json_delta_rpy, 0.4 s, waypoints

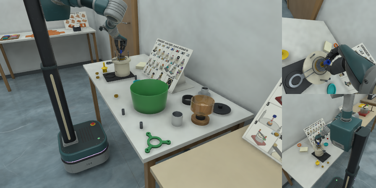R 413 -50 946, 0 -1 -100, 86 51 0, 13, tips 15 32 124, 24 60 126, 6 61 125, -10 43 56, -22 42 51. Base. Camera -42 -1395 1333, 36 80 -48, 90 -43 -4

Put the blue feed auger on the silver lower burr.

{"arm": {"position": {"x": 0.1, "y": -0.3, "z": -5.2}, "grip": 0.00, "thumb": {"thumb_x": 2.6, "thumb_y": 20.0, "thumb_z": -7.0}, "index": {"index_x": -2.5, "index_y": -12.9, "index_z": -4.8}, "middle": {"middle_x": -0.1, "middle_y": -8.1, "middle_z": -3.5}, "ring": {"ring_x": -0.1, "ring_y": 0.3, "ring_z": -0.1}, "little": {"little_x": 0.6, "little_y": -0.7, "little_z": 0.2}}, "base": {"forward": -0.1, "left": 0.0, "turn_left": 0.0}}
